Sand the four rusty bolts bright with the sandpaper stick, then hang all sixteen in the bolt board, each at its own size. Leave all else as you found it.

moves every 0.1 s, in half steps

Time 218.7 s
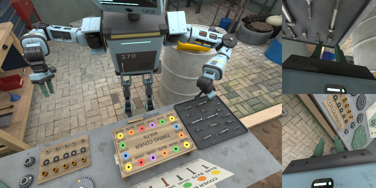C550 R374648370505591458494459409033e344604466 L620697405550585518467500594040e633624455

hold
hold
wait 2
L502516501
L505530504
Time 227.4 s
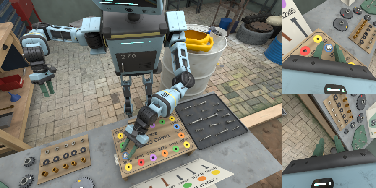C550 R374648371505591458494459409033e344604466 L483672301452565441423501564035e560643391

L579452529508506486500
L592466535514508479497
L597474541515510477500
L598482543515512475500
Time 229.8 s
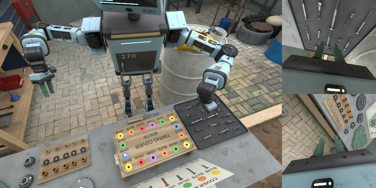C550 R374648371505591458494459409033e344604466 L599684369535593505469506595032e624626429

L523564565515510477500e506514516
L509556555512510479500
L502540536509506484500
L498524522507504490500
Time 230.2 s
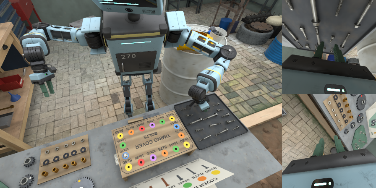C550 R374648371505591458494459409033e344604466 L603696381550586511476502597032e624629431

L499512510
hold
hold
hold
hold
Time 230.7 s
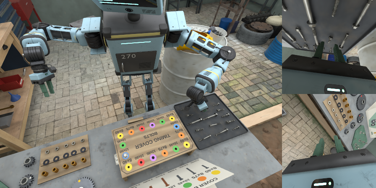C550 R374648371505591458494459409033e344604466 L602697382551585512477501597032e624630431

L503512503
L507526506
L508534507502498499500
L507534504
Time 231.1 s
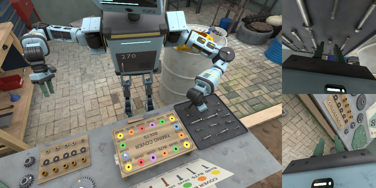C550 R374647371505591458494459409033e344604466 L604703383552585513476500597032e624632431

L507530504500500500500
L505522504
L503512503
L502506501
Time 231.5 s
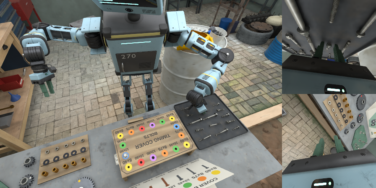C550 R374647371505591458494459409033e344604466 L605707384552585513476500597032e623634432

hold
hold
L500500500500500500468
hold
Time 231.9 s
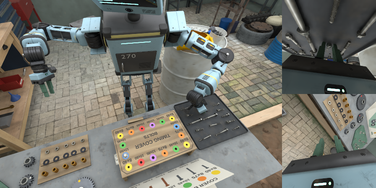C550 R374648371505591458494459409033e344604466 L605707384552585513476500597023e623634432

hold
hold
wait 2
L498484499
L497466497499500502500
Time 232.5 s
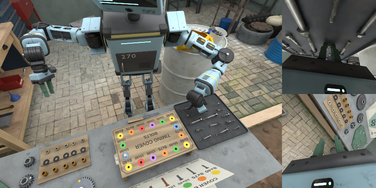C550 R374648371505591458494459409033e344604466 L605706384552585513477500597015e624633432

L489440495498498506500
L478420491497496512500
L461410483493496517500
L448412477489494522500
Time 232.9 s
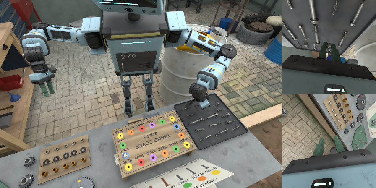C550 R374647371505591458494459409033e344604466 L600690381544589510475501597015e626628433

L435420473489494524500
L426428468488494526500e489478472
L418438466488494526500e483482464
L413446462488494526500
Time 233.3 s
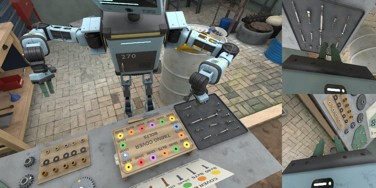C550 R374648371505591458494459409033e344604466 L584674375527596503470505595015e624623428

L407454461490494526500
L406458458488494526500
L402462457488494526500
L400468458488494526500
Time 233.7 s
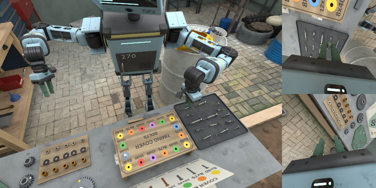C550 R374648371505591458494459409033e344604466 L564664366508600496465506593015e617623417

L400474458489492524500
L398476456488492526500
L398480456488494526500
L396484455486494525500e455506460
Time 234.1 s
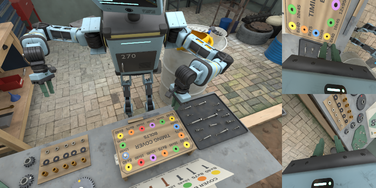C550 R374648371505591458494459409033e344604466 L542659357489599488459507591015e608625407

L396488455486494525500
L396488455488494526500
L396492457488494526500
L396496455486494525500
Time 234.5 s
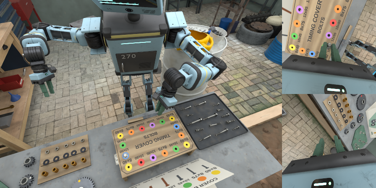C550 R374647371505591458494459409033e344604466 L522656348474594480454506588015e596627399

L398500456486494525500
L398504456488494526500
L398508456488494526500
L398514456486494527500
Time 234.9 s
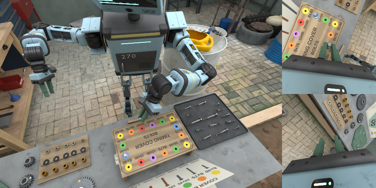C550 R374647371505591458494459409033e344604466 L496657337456584470448504586015e583633394

L400520456486494527500
L405528460486494525500
L418536466487494523500
L437542473489494522500
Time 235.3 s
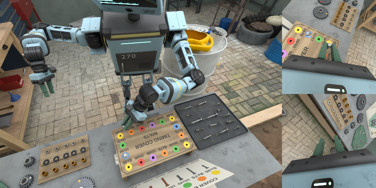C550 R374648371505591458494459409033e344604466 L476662329443572460444501583015e570641392

L463538483491496518500
L486528492492496512500
L499516498496498505500
hold
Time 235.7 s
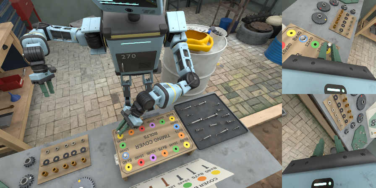C550 R374647371505591458494459409033e344604466 L471668326437564455442500581015e568647395

hold
hold
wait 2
L500506500
L502514501499500502500
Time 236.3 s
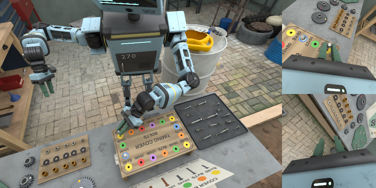C550 R374647371505591458494459409033e344604466 L471669326437564455442500581015e568648395

L502520501
L502522501
L500526500
L498530499
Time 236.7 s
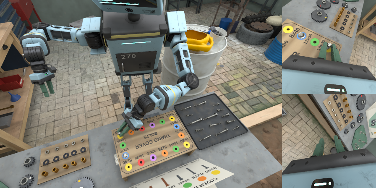C550 R374648371505591458494459409033e344604466 L471674326437563455442500582015e568650396

L500528500
L500522500
L500512500
L500504500498500499500
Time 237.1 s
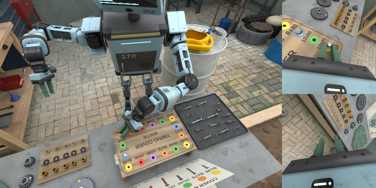C550 R374647371505591458494459409033e344604466 L471678326437563455442500582015e567652397

hold
hold
L500498500500500500512
hold
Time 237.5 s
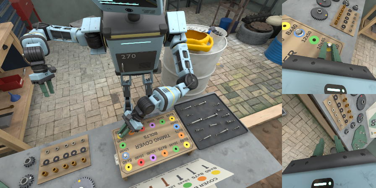C550 R374648371505591458494459409033e344604466 L471678326437563455442500582022e567652397

hold
hold
L500498500
L504486501
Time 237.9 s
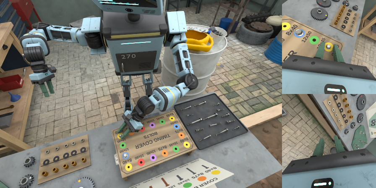C550 R374648371505591458494459409033e344604466 L471678326437563455442500582027e567652397

L514470502
L540456505503500497500
L568450509504502493500
L590456512506504485500
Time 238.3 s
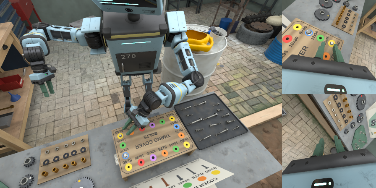C550 R374648370505591458494459409033e344604466 L479669327438565456442501582027e575648397

L603466517511506478509
L607476519512506474500
L611484520512506472500
L612488522512508472500
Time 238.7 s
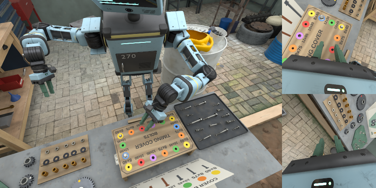C550 R374648371505591458494459409033e344604466 L505663332451580465447505585036e589639398

L612490522512508472500e557456519
L614494523512506472500e555458520
L614498523512506472500
L614502525512506472500
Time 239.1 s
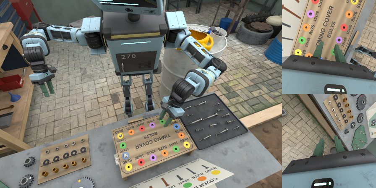C550 R374648371505591458494459409033e344604466 L530662337467591474452508588036e601631403

L614500525512506474500
L613504527512506474500
L613506527512506472500
L611508528512506472500
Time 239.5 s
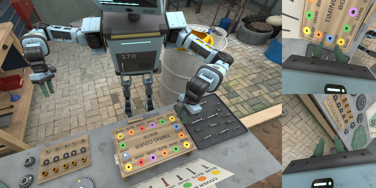C550 R374647371505591458494459409033e344604466 L555663343485597483458509590036e610625410

L611510528512506472500
L612512530512506472500
L611514532512506474500
L611518534512506474500
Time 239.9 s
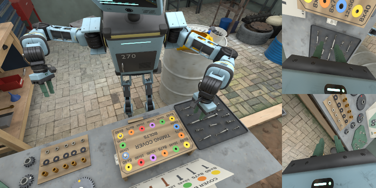C550 R374648371505591458494459409033e344604466 L579666350504600492464509593036e618622418

L608520536512506472500
L606522537512506472500
L605526539512506474500
L604532545512506474500
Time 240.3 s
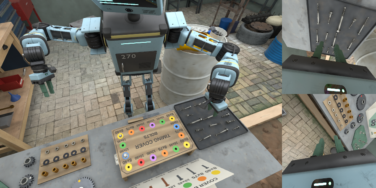C550 R374648370505591458494459409033e344604466 L602671359523597500470507595036e623621426

L599536547512506472500
L591542551512508472500e521496542
L584548554510508472500
L573558559510506474500
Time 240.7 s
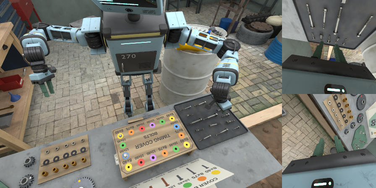C550 R374648371505591458494459409033e344605466 L622681370543590506476505597036e628621435

L556566564512506474500
L535564560512506474500
L517558551509506476500
L504542537507504483500
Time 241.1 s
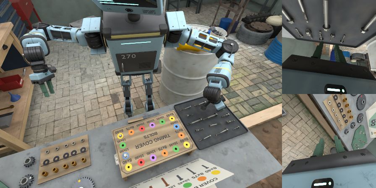C550 R374648371505591458494459409033e344605466 L628695382559580511481501598036e629625441

L500526523505502489500
L499512510
L499504504
hold
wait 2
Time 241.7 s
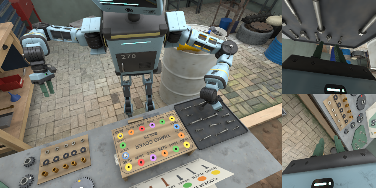C550 R374647371505591458494459409033e344605466 L628697384562578512481500598036e629627441

L504514499500498500500
L507528498498494499500
L509536498
L511534499500496500500
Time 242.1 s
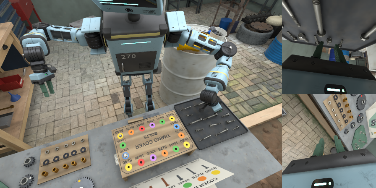C550 R374648371505591458494459409033e344605466 L629702384562578513478501598036e628629439

L510528503
L506522502
L504514501
hold
